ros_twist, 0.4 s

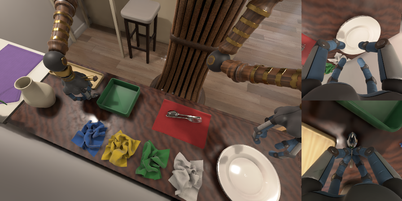R 568 -487 22, -3 5 -100, 96 -28 -4, 9, tips 0 -14 179, 15 1 179, 0 14 178, -15 -1 178. L 543 398 188, 37 0 -93, -14 99 -6, 60, tips 0 40 179, 39 0 179, 0 -39 179, -40 0 179. Base. Camera 817 0 745, -44 -15 -88, -36 93 2

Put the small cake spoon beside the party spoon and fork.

right_twist: {linear: {x: 0.043, y: -0.033, z: 0.007}, angular: {x: 0.00, y: 0.00, z: 0.00}}
right_gripper: {position: 0.000}
right_thumb: {thumb_x: 0.000, thumb_y: 0.000, thumb_z: 0.000}
right_index: {index_x: 0.000, index_y: 0.000, index_z: 0.000}
right_middle: {middle_x: 0.000, middle_y: 0.000, middle_z: 0.000}
right_ring: {ring_x: 0.000, ring_y: 0.000, ring_z: 0.000}
left_twist: {linear: {x: 0.000, y: 0.000, z: 0.000}, angular: {x: 0.00, y: 0.00, z: 0.00}}
left_gripper: {position: 0.060}
left_thumb: {thumb_x: 0.000, thumb_y: 0.000, thumb_z: 0.000}
left_index: {index_x: 0.000, index_y: 0.000, index_z: 0.000}
left_middle: {middle_x: 0.000, middle_y: 0.000, middle_z: 0.000}
left_ring: {ring_x: 0.000, ring_y: 0.000, ring_z: 0.000}
cmd_vel: {linear: {x: 0.000, y: 0.000}, angular: {z: 0.000}}
